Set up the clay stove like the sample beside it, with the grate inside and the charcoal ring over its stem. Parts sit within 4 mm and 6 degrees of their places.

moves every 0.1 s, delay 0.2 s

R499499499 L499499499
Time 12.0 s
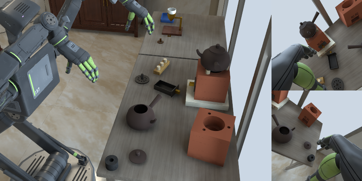C538 R448662485500600499595500470096t515488623i521606624m504606625r487607622l472604602e393631423 L502662574500600499405501530096t515512623i521394624m504394625r487393622l472396602e427636634

hold
Li501500500r500511501l500502501
Li502500500m501500500r500542494l502524507
Li502500500m502500500r502563467l506554496
Lr503551448l507561468
Lr502523457l505538455
Ll501511465
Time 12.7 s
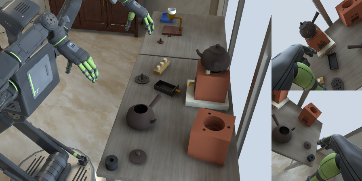C538 R448662485500600499595500470096t515488623i521606624m504606625r487607622l472604602e393630423 L502662574500600499405501530096t515512623i523395624m505394625r488450602l476438605e427636634

Ll500500486
Lr500500498l500498495
R499498499 L499497499r500500498l500499497
R499493499e500494500 L499492499r500500498e500494500
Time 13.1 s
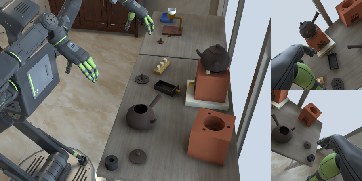C538 R448662485500600499595500470096t515488623i521606624m504606625r487607622l472604602e393630423 L502662574500600499405501530096t515512623i523394624m506394625r490461570l478462563e427636634

R499486499e500486500 L499486499r500500498l501500499e500487500
R499480499e500481500 L499480499l501500499e500481500
R499477499e500479501 L499476499r500500499e500478499
R499475500e500478501 L499474499r500499499e500477499
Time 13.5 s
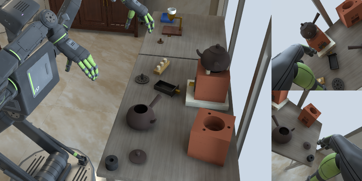C538 R448658485500600499595500470096t515488623i521606624m504606625r487607622l472604602e393625423 L502658574500600499405501530096t515512623i523394624m506394625r490461568l479461560e427631634

R499476499e500478501 L499475499e500478499
R499478499e500479500 L499477500r500499499e500479500
R499479499e500480500 L499479500e500479500
R499479499e500480500 L499479499e500479500
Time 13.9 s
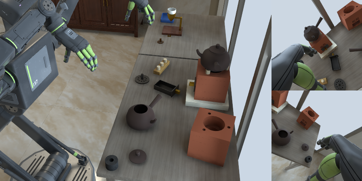C538 R448648485500600499595500470096t515488623i521606624m504606625r487607622l472604602e393616423 L502647574500600499405501530096t515512623i523394624m506394625r490460567l479461560e427621633

R499479499e500480500 L499478499e500479500
R499479499e500480500 L499478499e500479500
R498479499e500480500 L498479499e500480500
R498480499e500480500 L498479499e500480501
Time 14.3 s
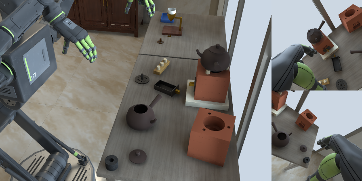C538 R448639485500600499595500470096t515488623i521606624m504606625r487607622l472604602e393607423 L502638574500600499405501530096t515512623i523394624m506394625r490460566l479461560e427612633

R498479499e500480500 L498479499e500480501
R499480499e500480500 L499480499e500480500
R499480499e500480500 L499480499e500480500
R498481499e500480499 L498480499e500481501
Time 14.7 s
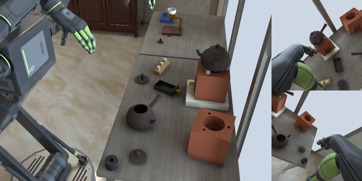C538 R448630485500600499595500470096t515488623i521606624m504606625r487607622l472604602e393598423 L502630574500600499405501530096t515512623i523394624m506394625r490460566l479461560e427603633

R498484500e500481498 L498483499e500482502
R498490500e501487499 L498490500e500488502
hold
hold
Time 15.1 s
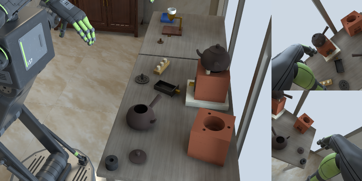C538 R448623485500600499596500470096t515488623i521606624m504606625r487607622l472604602e393590423 L502622574500600499405500530096t515512623i523394624m506394625r490460566l479461560e427596634

hold
R498498499
hold
B502499499
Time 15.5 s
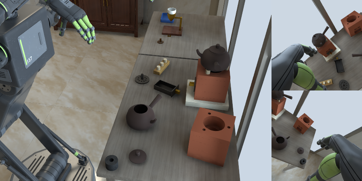C538 R448623485499600499595500470096t515488623i521606624m504606625r487607622l472604602e393590423 L502622575500600499405500530096t515512623i523394624m506394625r490460566l479461560e427596634

B510493494
B522484486
B533476479
B542470474
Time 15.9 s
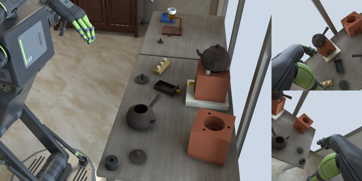C538 R449622483500600499595500469096t515488623i521606624m504606625r487607622l472604602e394591418 L504622572501600499405501531096t515512623i523394624m506394625r490460566l479461560e432596629

L505500492 B546467471
B546467471
B541470474
B533476479
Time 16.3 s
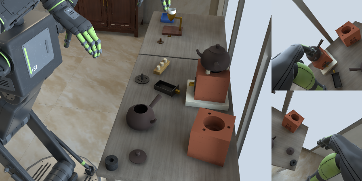C538 R459623455499600500592501461096t515488623i521606624m504606625r487607622l472604602e398591397 L521622540500600500408500539096t515512623i523394624m506394625r490460566l479461560e454595604

B521484485
B509494493
hold
hold
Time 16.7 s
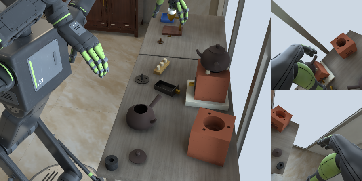C538 R464623437499600500590501456096t515488623i521606624m504606625r487607622l472604602e399590386 L531622518500600500410500544096t515512623i523394624m506394625r490460566l479461560e464596591

hold
hold
hold
hold
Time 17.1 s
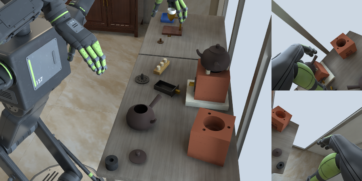C538 R463622441500600499590500457096t515488623i521606624m504606625r487607622l472604602e400591387 L530622522500600499410501544096t515512623i523394624m506394625r490460566l479461560e465596590

hold
hold
hold
L500510507t500496501i500506501m500505500
